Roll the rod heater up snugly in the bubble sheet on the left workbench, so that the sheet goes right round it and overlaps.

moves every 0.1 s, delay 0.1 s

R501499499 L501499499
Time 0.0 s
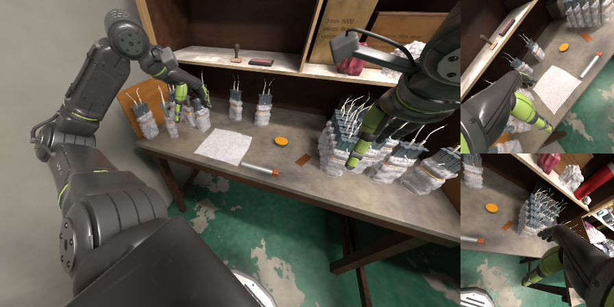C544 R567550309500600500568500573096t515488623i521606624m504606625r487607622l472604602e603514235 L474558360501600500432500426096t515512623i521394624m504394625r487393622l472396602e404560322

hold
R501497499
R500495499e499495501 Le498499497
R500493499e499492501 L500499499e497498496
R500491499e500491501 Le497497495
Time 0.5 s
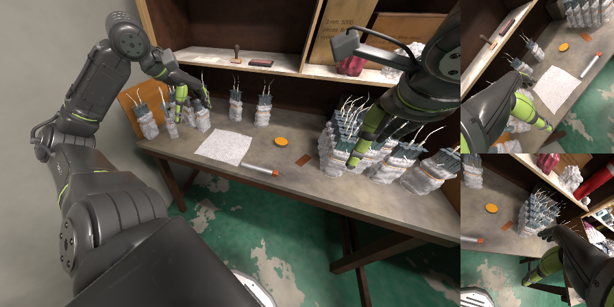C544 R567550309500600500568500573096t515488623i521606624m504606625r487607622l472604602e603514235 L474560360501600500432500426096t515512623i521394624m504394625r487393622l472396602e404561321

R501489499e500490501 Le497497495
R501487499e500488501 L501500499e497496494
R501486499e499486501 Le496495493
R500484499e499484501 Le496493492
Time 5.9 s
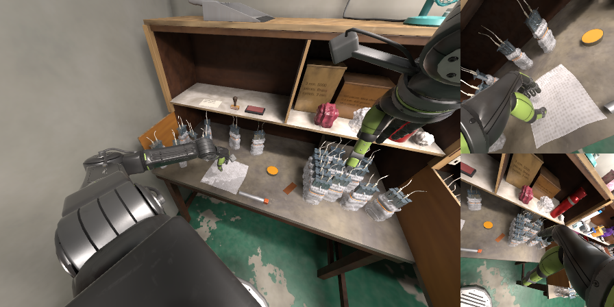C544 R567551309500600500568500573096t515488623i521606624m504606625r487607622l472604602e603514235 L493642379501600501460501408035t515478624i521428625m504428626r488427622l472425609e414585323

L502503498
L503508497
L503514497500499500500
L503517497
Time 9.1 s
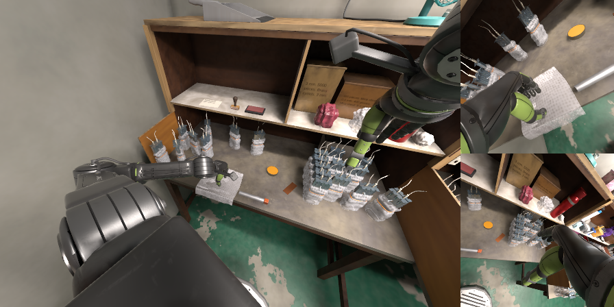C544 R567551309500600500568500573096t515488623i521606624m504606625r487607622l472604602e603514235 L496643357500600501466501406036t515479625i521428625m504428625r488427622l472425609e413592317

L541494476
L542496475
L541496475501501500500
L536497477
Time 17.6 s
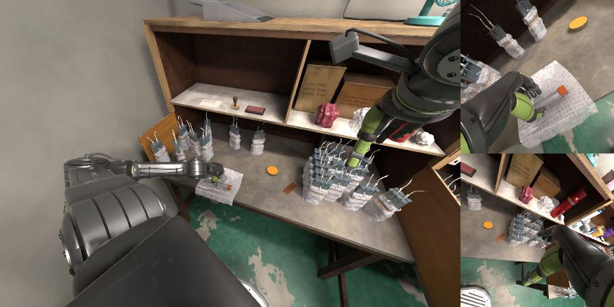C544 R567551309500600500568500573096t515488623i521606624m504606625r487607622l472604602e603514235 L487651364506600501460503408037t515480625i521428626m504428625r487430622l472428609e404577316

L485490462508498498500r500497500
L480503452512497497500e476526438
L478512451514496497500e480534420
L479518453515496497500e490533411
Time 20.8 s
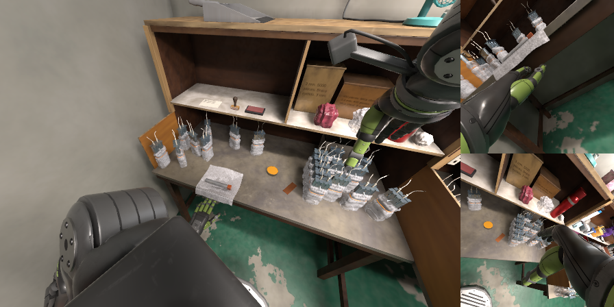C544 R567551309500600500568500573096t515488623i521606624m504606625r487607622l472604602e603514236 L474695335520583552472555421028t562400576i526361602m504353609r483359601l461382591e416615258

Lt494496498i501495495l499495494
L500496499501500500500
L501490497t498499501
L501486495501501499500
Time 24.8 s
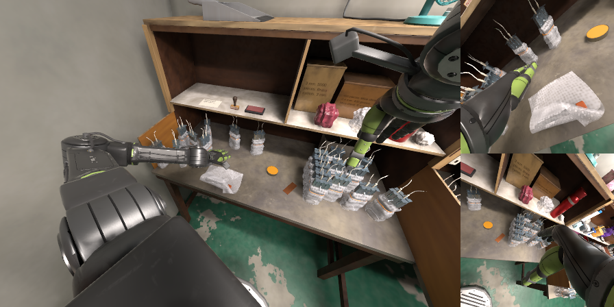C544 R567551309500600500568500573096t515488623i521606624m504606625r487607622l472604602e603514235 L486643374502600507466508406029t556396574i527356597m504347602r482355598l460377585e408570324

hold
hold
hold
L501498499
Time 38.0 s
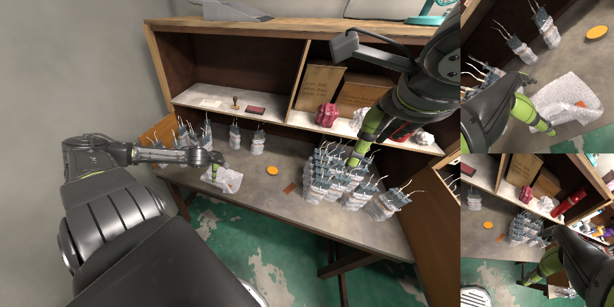C544 R567550309500600500568500573096t515488623i521606624m504606625r487607622l472604602e603514235 L487643374503600507466508406096t523522619i521397625m504384623r485385618l468394601e408570324

Lt508507496i500499500m500492497r499493497l499498499
Lt508506495i500497499m500492497r499493496l499498498
Lt508506495m500492497r499493496l500498498
Lt506506495i500498499m500493496r500493496
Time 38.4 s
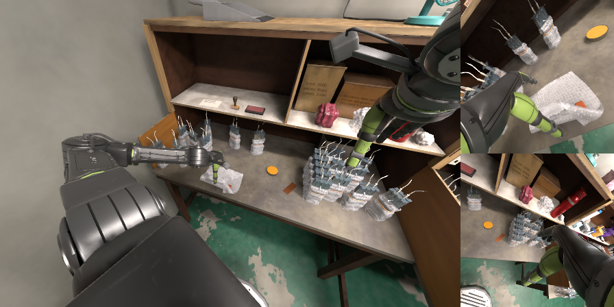C544 R567550309500600500568500573096t515488623i521606624m504606625r487607622l472604602e603514235 L487643374503600507466508406096t535528615i521396625m504374619r484376614l467392600e408570324

Lt502503498m500493496r500493495l499496497
Lt502501499m500493496r500493495l498496497
Lt503501499m500493496r499493495l498496497
Lt506501498m500493496r499494495l499497497
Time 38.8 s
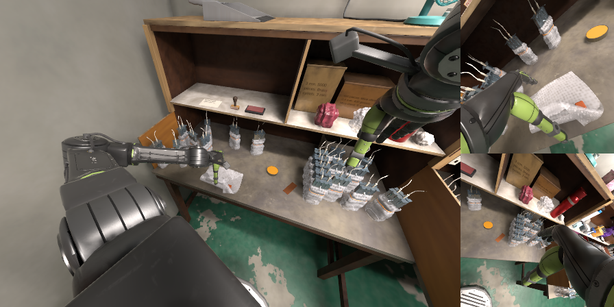C544 R567550309500600500568500573096t515488623i521606624m504606625r487607622l472604602e603514235 L487643374503600507466508406096t539532612i521398625m504364615r484367608l465388596e408570324

Lt506501498m500494496r499494495l499497497
Lt507501497m500495497r499495495l499497497
Lt508501497m500496497l499496496
Lm500497498r500497497l499496496
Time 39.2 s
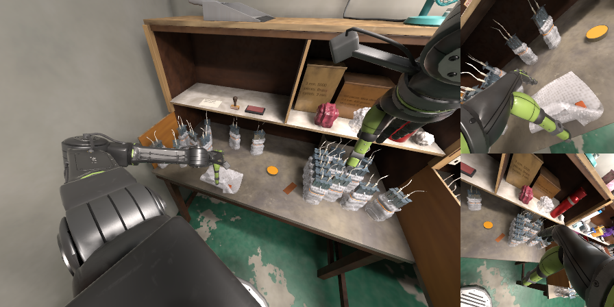C544 R567550309500600500568500573096t515488623i521606624m504606625r487607622l472604602e603514235 L487643374503600507466508406096t547532610i521398626m504357610r483360601l464384593e408570324

Lt504501498m500497498r500498499l499496496
Lt506501497r500499499l499496495
Lt508501496m500498499r500498499l499496496
Lt508500496m500498498r500498498l499497497e499503498
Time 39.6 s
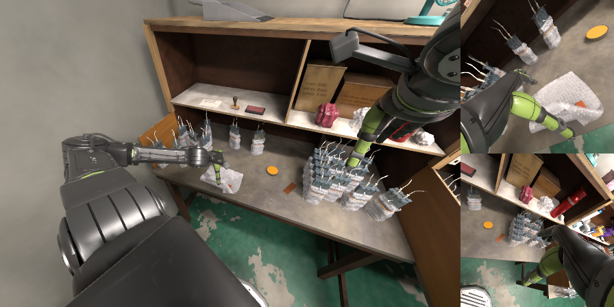C544 R567550309500600500568500573096t515488623i521606624m504606625r487607622l472604602e603514235 L487643374503600507466508406096t555531608i521398626m504353608r482357600l463379587e408570324

Lt508500496m500498498e498510494
Lt506500496m500498498r500498497l499499498e497518490
Lt504500498r500498497e497523487
L499499498500501500500t504500498r500498497l499498498e497524485
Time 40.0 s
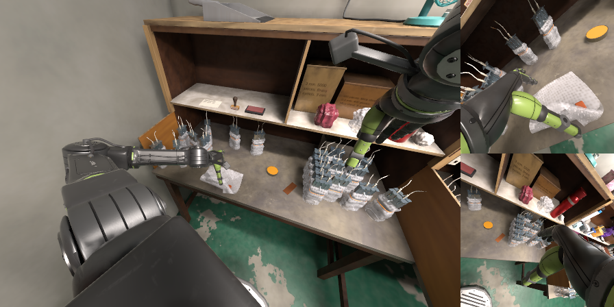C544 R567551309500600500568500573096t515488623i521606624m504606625r487607622l472604602e603514235 L487643373503600507466508406096t565531603i521398626m504351605r483357600l462377585e407577320

L495502493503506498500m500499500r500498497l499498498e490511482
L491507486506511494500t506500497r500498497e483503474
L489509483508514493500t507500495m500499499l500499498e479502467
L488508483508515493500t507502494m500497498
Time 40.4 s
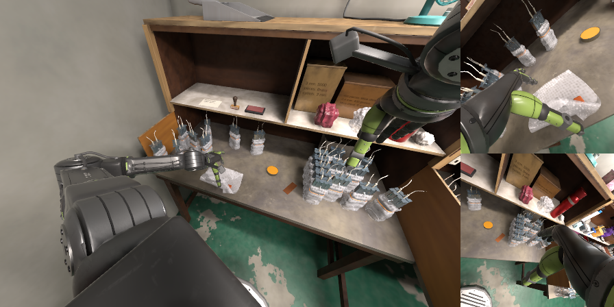C544 R567551309500600500568500573096t515488623i521606624m504606625r487607622l472604602e603514235 L484646369511599513453517413096t573525603i521398626m504350605r483358601l461376584e401581309

L489509484508515493500t506504493r500498497
L489509484508514493500t505502495m500498498l499498498
L489510484508514493500t506502493m500498497
L489510484508515493500t506503493r499497497
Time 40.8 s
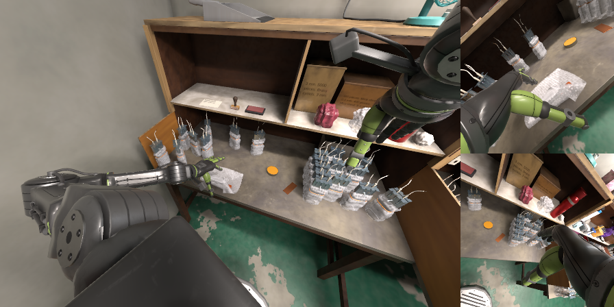C544 R567551309500600500568500573096t515488623i521606624m504606625r487607622l472604602e603514235 L480649364523595520439530426096t580524598i521398625m504347604r483359602l461375584e395581296

L489509484508515493500t506502493m500497497
L489509484507515493500t504501495l500501501
L490510485507515492500t506502492m500498497r500498497
L492511487507514492500t505501494m500498498r500498497l501501501
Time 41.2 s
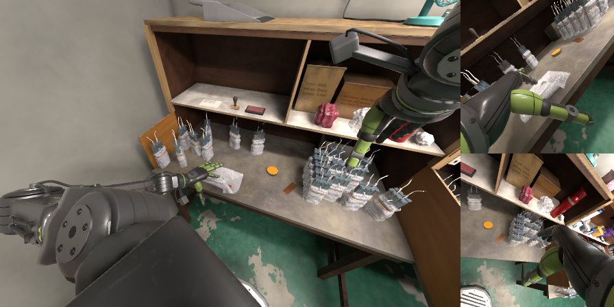C544 R567551309500600500568500573096t515488623i521606624m504606625r487607622l472604602e603514235 L476654357538589524428545446096t587525591i521398625m504346601r482356600l461375583e393582290

L494512489507514493500t504500496m500500499l501501501e505513498
L497513491506514493500t505499494m500501501r500498497
L502518495504513493500t505500493m500502502
L507521499503512493500
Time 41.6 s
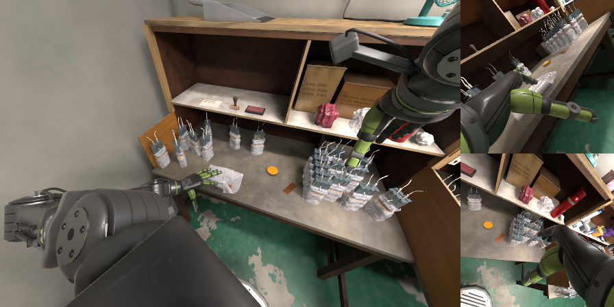C544 R567551309500600500568500573096t515488623i521606624m504606625r487607622l472604602e603514235 L474660353552582523425557467096t594522585i521398625m504346601r483358601l462377585e397588291

L510518501503511494500r500498497
L512513500502508496500t502500499
L513508498500504498500t502499498
L513503496t502501496r500497497
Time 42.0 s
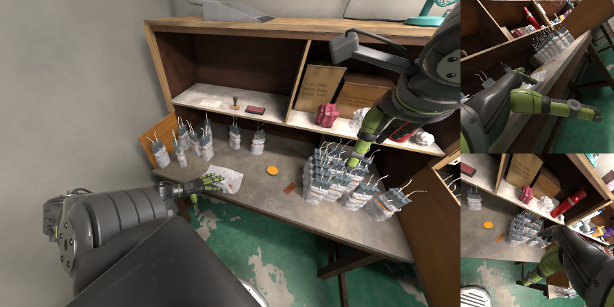C544 R567551309500600500568500573096t515488623i521606624m504606625r487607622l472604602e603514235 L478668353562577517426564480096t598519583i521398625m504347602r483359602l462377585e403596296

L513500495t503502493
L512499496t502500496
L508499497t502499497r499498497
Lt501500498r499498497
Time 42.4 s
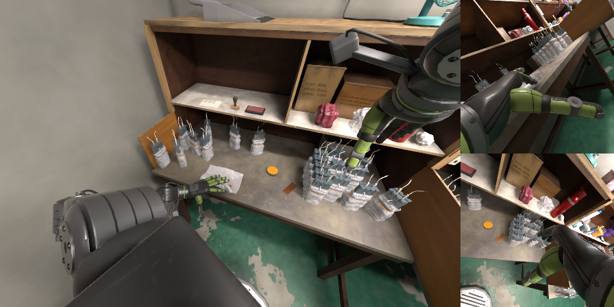C544 R567551309500600500568500573096t515488623i521606624m504606625r487607622l472604602e603514235 L484668352562577517426564479096t601520576i521398625m504347602r483356599l462377585e404598296

Lt501500498
Lt501500498r500498497
Lt501500498
Lt502500498
L504498497r500498497
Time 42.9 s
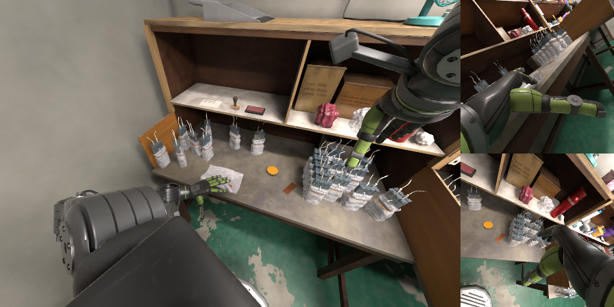C544 R567551309500600500568500573096t515488623i521606624m504606625r487607622l472604602e603514235 L484668352562577517426564479096t603520573i521398625m504347602r483358601l462377585e404598296

L509498495t502499499
L512495495t503499495
L512492497501499500500t504499493r500498497
L511488499500497501500t504500491
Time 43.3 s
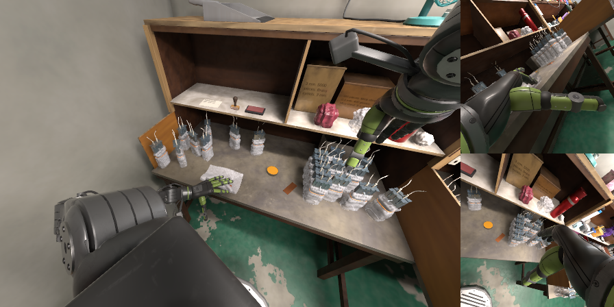C544 R567551309500600500568500573096t515488623i521606624m504606625r487607622l472604602e603514235 L488667350562577517426564479096t607516570i521398625m504347602r483359602l462377585e404598296

L510487501499495502500t503499493
L510487504499493503500t503498494r500497497
L511488507499490505500
L512491510498488506500
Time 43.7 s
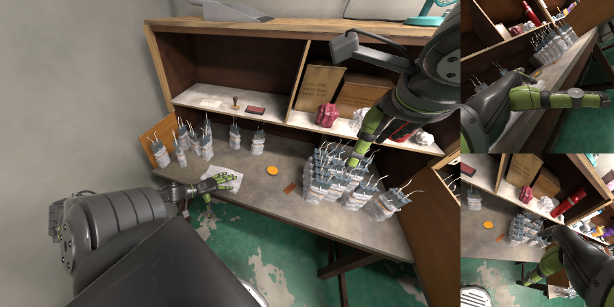C544 R567551309500600500568500573096t515488623i521606624m504606625r487607622l472604602e603514235 L493662353555580522426560470096t611514562i521398625m504347602r483357600l462377585e402596294

L514494513497488506500t501499498r499498497
L515496515497488506500r499498497
L514495515497489506500t501500498
L512488512496488506500t501500498r500498497
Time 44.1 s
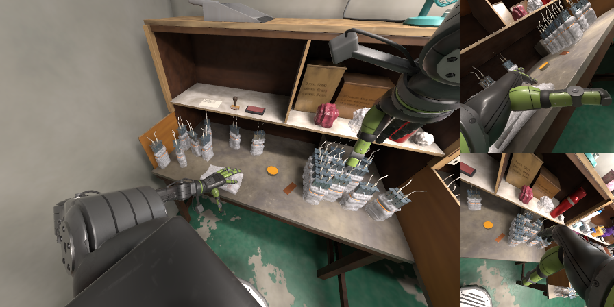C544 R567551309500600500568500573096t515488623i521606624m504606625r487607622l472604602e603514235 L498661360543586527428551454096t612513560i521398625m504347602r482357601l462377585e405599297

L509479510495487507500t501499498
L503476508494487508500t502498496
L498479507493487507500r500498497
L494484508493487506500t501499498
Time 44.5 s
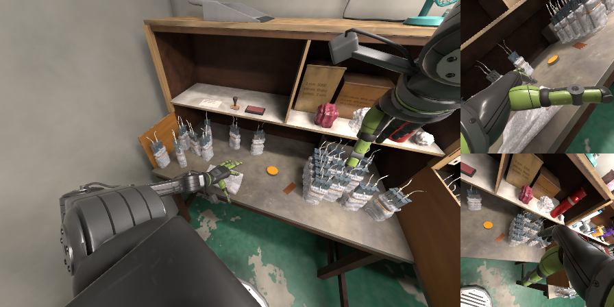C544 R567551309500600500568500573096t515488623i521606624m504606625r487607622l472604602e603514235 L500652364528592526434538435096t614512556i521397625m504347602r483358602l462377585e405595302

L491486509492486506500t501499498
L490488509492486507500t501499498r500497497
L489489509492486507500e503489517
L489489509492486506500t501499498
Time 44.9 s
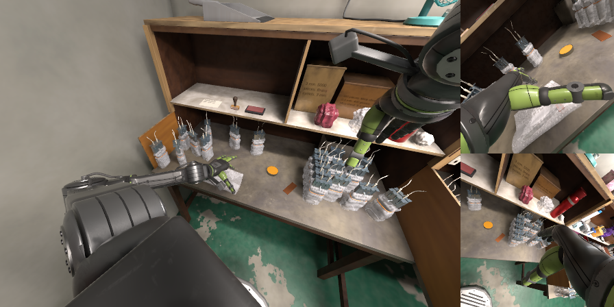C544 R567551309500600500568500573096t515488623i521606624m504606625r487607622l472604602e603514235 L495647368515597519447524419096t615511554i521397625m504347602r483357600l462377584e406591308

L489489509491486506500t501499498r499498497
L489490509491486506500t501499498r499498497
L489490509492487506500t501499498
L493493505495492504500t501499497r500498497
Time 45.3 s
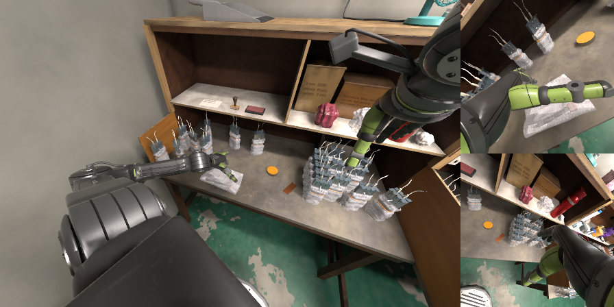C544 R567551309500600500568500573096t515488623i521606624m504606625r487607622l472604602e603514235 L489644372503600507464508407096t616509551i521397625m504347602r482357600l462377585e409589315

L497496501t502498496
Lt502498496
Lt501499496r500498497
Lt496505507m500517514r502514511l504506507
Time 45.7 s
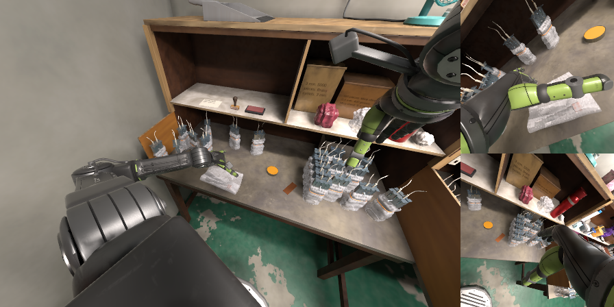C544 R567551309500600500568500573096t515488623i521606624m504606625r487607622l472604602e603514235 L489643372502600506466506406096t619504549i521397625m504347602r483358601l462377585e409588315

Lt477514538m500541523r504528518l509517516
Lt450514560m500542520r504527516l509517516
Lt421506559m500523508r503518507l505510509
Lt423499536m500511502r501507502
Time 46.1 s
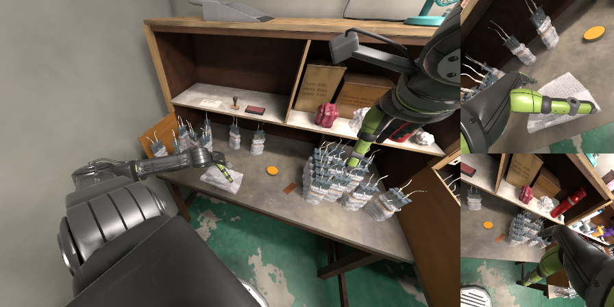C544 R567551309500600500568500573096t515488623i521606624m504606625r487607622l472604602e603514235 L489643372502600506466506406096t554518615i521397625m504389625r487389621l471394601e409588315

Lr500506501l501502502
Lr500504501
Lt491498501l502503502
Lt494499500l501501500
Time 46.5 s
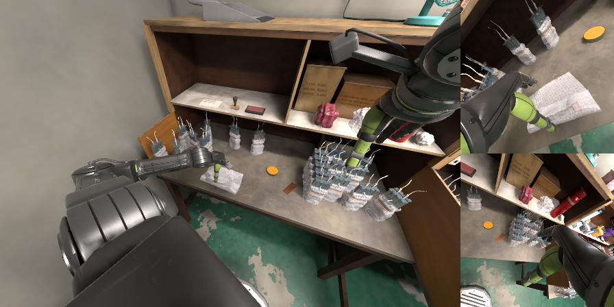C544 R567551309500600500568500573096t515488623i521606624m504606625r487607622l472604602e603514235 L489643372502600506466506406096t519513623i521397625m504393625r487393622l471396602e409588315

Lt496495501i500503500m500505500r500505500l501503502
L503499503t498486502i500511501m500512500r500512500l500508504
L505501507t499486501i500510500m500512500r500511500
L506502510499500500500t500489501i500507499m500512500r500511500l500507503
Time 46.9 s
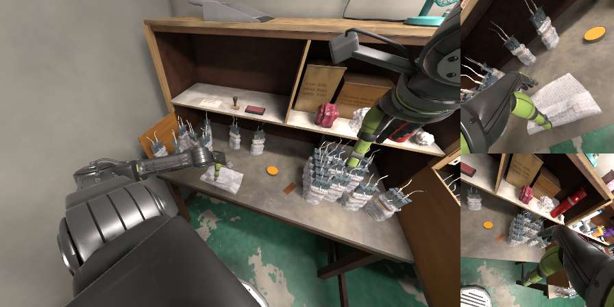C544 R567551309500600500568500573096t515488623i521606624m504606625r487607622l472604602e603514235 L490643374502600506466506406082t515503624i521407627m504404625r487404622l472403606e411589316

L507503510t500494500i500507499m500512500r500511500l500508503
L507503510499500501500i500510500m500512500r500511500l501518503
L506504510t500498498i500511500m500512500r500512500l501517502
L505505509499500500500t500492499i500511500m500512500r500512500l500512500
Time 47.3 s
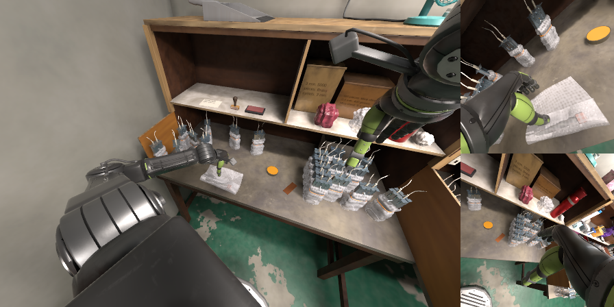C544 R567551309500600500568500573096t515488623i521606624m504606625r487607622l472604602e603514235 L492645379501600504466504406062t515496625i521418626m504418625r487417622l473420610e415592319

L505506508t500489500i500511500m500512500r500512500l500510500
L505507508499501500500t500489500i500512500m500511500r500512500l500504500
L505508507t500489500i500506500m500505500r500506500l500505500
L505508506t500489500i500505500m500504500r500504500
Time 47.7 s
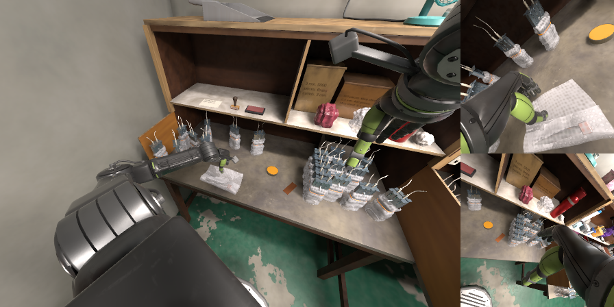C544 R567551309500600500568500573096t515488623i521606624m504606625r487607622l472604602e603514235 L495649383501600502465502406036t515483625i521431626m505432626r487431622l473428609e419596320

L504509505499500501500t500499500m500501500
L503509504t500496499i500506499m500503499
L502509502t500499500i500502500m499501500
L501509501t500491499i500504499m500502500
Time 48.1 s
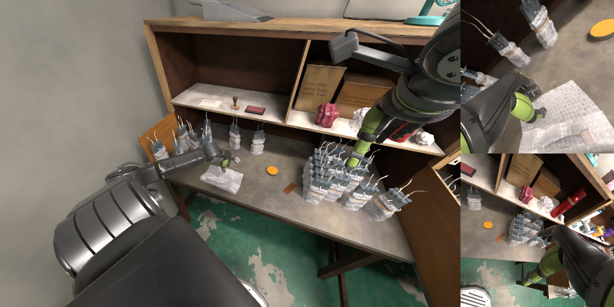C544 R567551309500600500568500573096t515488623i521606624m504606625r487607622l472604602e603514235 L496654385500600501465501406027t515477624i521436625m504434625r487433622l472430609e422599320

L501509501t500497500i500498500m500499500
L501508501t500496500i500500499m500500499
L501508500t500500501i500497500m500499500
L501507499
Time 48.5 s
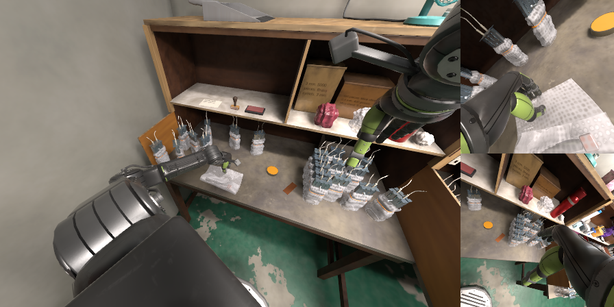C544 R567551309500600500568500573096t515488623i521606624m504606625r487607622l472604602e603514235 L496658386500600501465501406023t515472624i521435625m504434625r487433622l472430609e424601320

L500505499
L499503499
hold
L500501499t500500499
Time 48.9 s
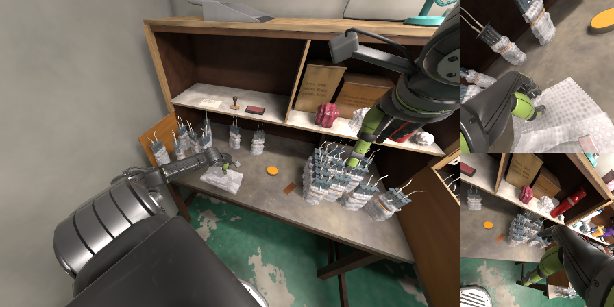C544 R567551309500600500568500573096t515488623i521606624m504606625r487607622l472604602e603514235 L496660386500600501465501406024t515473625i521434625m504434625r487433622l472430609e425602320

hold
R500499499
hold
Lt500498500r500505500l500506500
Lt500493499i500502500m500501500
L499500498t501488497i500505499m500503499
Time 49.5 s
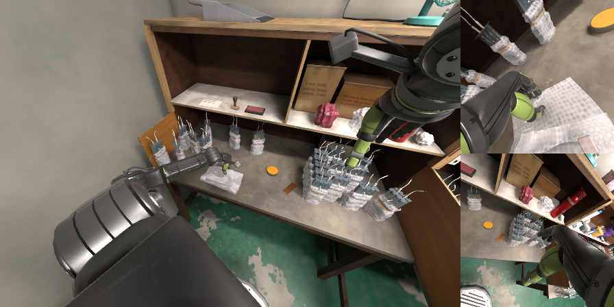C544 R567551309500600500568500573096t515488623i521606624m504606625r487607622l472604602e603514235 L496660386500600501465501406024t515473624i521434625m504434625r487435622l472434609e425602320

L499501497t501487497i500506499r500502500
L498500496t501490497m500503499r500502500l500501500
Li500503499m500503500l500501500
L499500496t500496499i500503499r500502500l500502500
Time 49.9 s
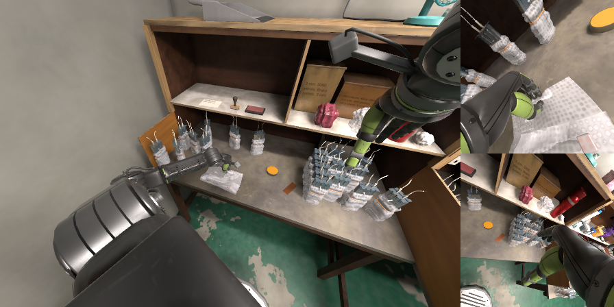C544 R567551309500600500568500573096t515488623i521606624m504606625r487607622l472604602e603514235 L496660386500600501465501406006t516460621i521439624m504437624r487439622l472437609e424602319

L499499496m500502500r500502500
L499499495l500502500
L499499496t500498500i500502500m500502500r500502500
Li500503500l500502500
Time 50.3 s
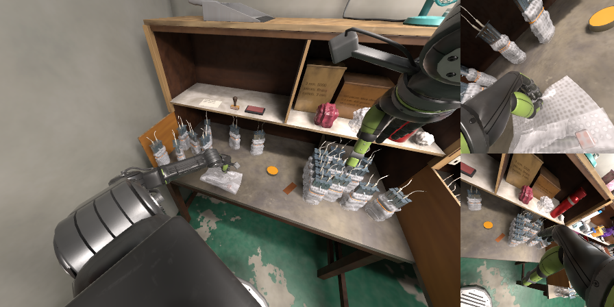C544 R567551309500600500568500573096t515488623i521606624m504606625r487607622l472604602e603514235 L496660384500600501465501406003t516458621i521441623m504440624r487441622l472439609e423602319

Lt500498500
Lt500497499i500504499m500502500r500502500l501502500
L499499498501500500500t500496499
L498492494504499498500i500504499
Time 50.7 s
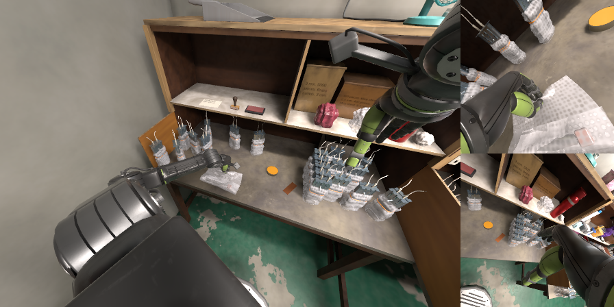C544 R567551309500600500568500573096t515488623i521606624m504606625r487607622l472604602e603514235 L495660384500600501465501406001t516458621i521441624m504442624r487443622l473441609e423602318

L496483488508499497500r500501500l500501500
L494478484511499496500t500496499i500505499m500502500r500501500l500501500e479491488
L493478482512499495500e478493483
L493480479514500495500t500495499r500501500l500501500e480499475
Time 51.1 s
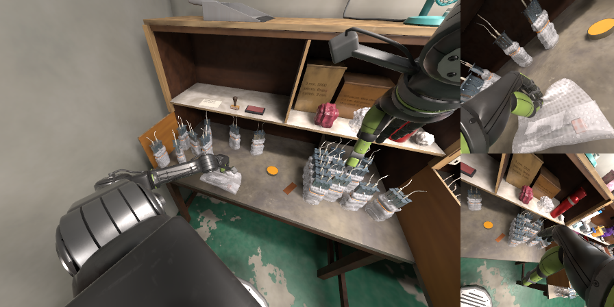C544 R567550309500600500568500573096t515488623i521606624m504606625r487607622l472604602e603514235 L493652379506598516467517407001t516458622i521442625m504443624r487444622l473442609e415599312

L493484476515500495500i499506498m500502499r500502500l500502500e481506467
L492490475517500494500t500494498e484513456
L490496474518499493500m500503499
L490502473518499493500
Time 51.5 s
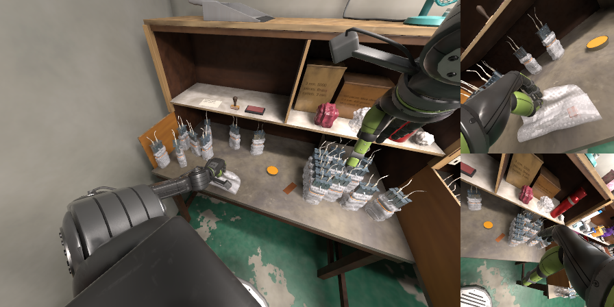C544 R567551309500600500568500573096t515488623i521606624m504606625r487607622l472604602e603514235 L490648369515591540470542415000t516457622i521442625m504443624r487446622l473444609e408604294

L490507475518499494500
L492509479517500494500t501494498
L494510482515500495500e529524431
L495511485512500497500e535520440
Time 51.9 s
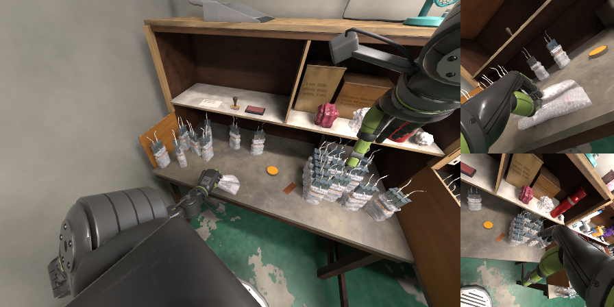C544 R567551309500600500568500573096t515488623i521606624m504606625r487607622l472604602e603514236 L487651361522577560474564428000t515457622i521442625m504443624r487446622l473444609e415615263

L496509488509500497500r500501500l500501500e535515452
L497508490505500498500e527509468
Le514504485
hold
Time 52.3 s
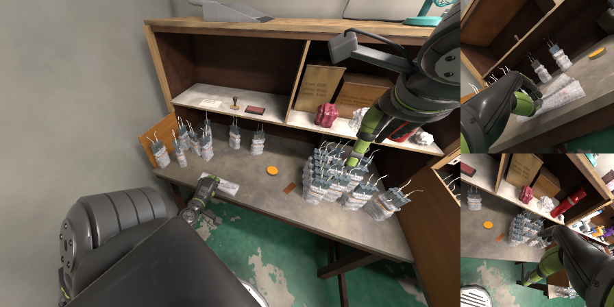C544 R567551309500600500568500573096t515488623i521606624m504606625r487607622l472604602e602514236 L485654357524571566476571433000t515457622i521442625m504443624r487447622l472445609e426619249

hold
hold
Li500507498
hold
hold
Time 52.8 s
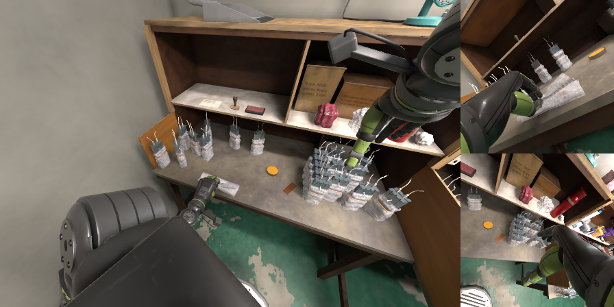C544 R567551309500600500568500573096t515488623i521606624m504606625r487607622l472604602e602514236 L486654357524571566476571433000t516457622i521442625m504444624r487447622l473445609e426619249

Lm500503499
L501499500
hold
Lt501493498
hold
Lt498509502
Lt499510502
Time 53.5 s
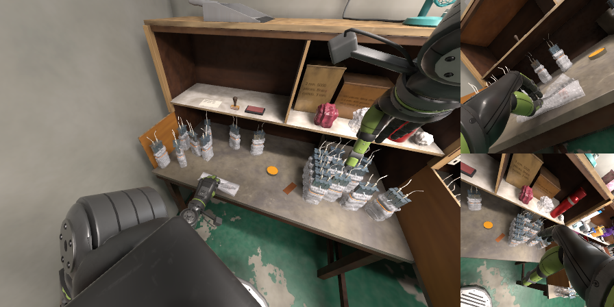C544 R567551309500600500568500573096t515488623i521606624m504606625r487607622l472604602e603514236 L486654358524571566476571433000t516457622i521443625m504444625r487447622l473445609e426619249

Lt499510501
Lt499509501
Lt498510501
Lt498510501
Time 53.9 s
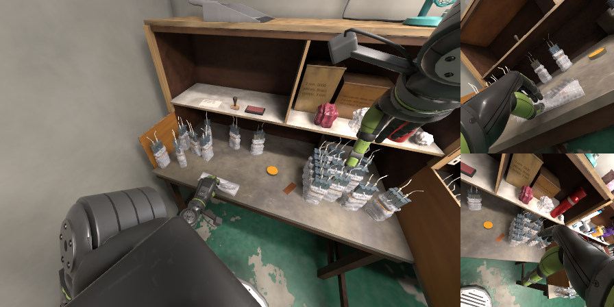C544 R567551309500600500568500573096t515488623i521606624m504606625r487607622l472604602e603514236 L486654358524571566476571433007t514470624i521449623m504446624r487447622l473445609e426619249

Lt498510500
hold
hold
Lt500501500
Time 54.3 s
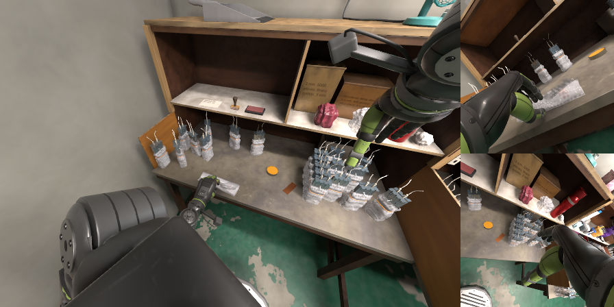C544 R567551309500600500568500573096t515488623i521606624m504606625r487607622l472604602e603514236 L486654358524571566476571433019t512481625i521449623m504446624r487447622l473445609e426619249

hold
hold
L498500493e491495500
L496501487e483490501
L495501485e484489498
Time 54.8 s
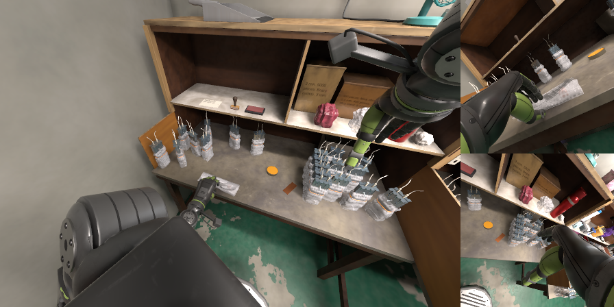C544 R567551309500600500568500573096t515488623i521606624m504606625r487607622l472604602e602514236 L485655355524571566476571433019t512481625i521449623m504446624r487447622l473445609e422617249

L495500485e489490495
L495495484e487488494
L495490484499500501500e485486495
L497492490e490490497
